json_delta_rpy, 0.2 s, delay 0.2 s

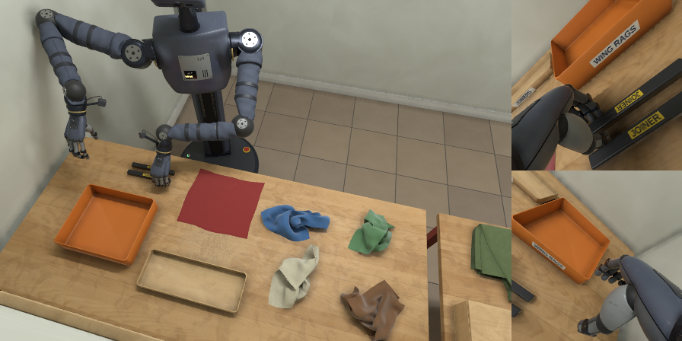R 369 -439 204, 0 0 -100, 97 -26 0, 80, tips 15 -1 124, 21 94 125, 4 94 125, -12 95 122, -27 92 108. L 433 -204 18, 0 0 -100, -91 41 0, 25, tips 16 -27 125, 21 -67 126, 4 -66 126, -12 -67 121, -28 -69 109. Base. Camera 1194 135 1219, -53 5 -85, 11 99 -1

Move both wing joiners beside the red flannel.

{"left": {"position": {"x": 12.0, "y": 15.1, "z": 22.6}, "rotation": {"roll": -0.2, "pitch": 0.2, "yaw": 0.3}}}
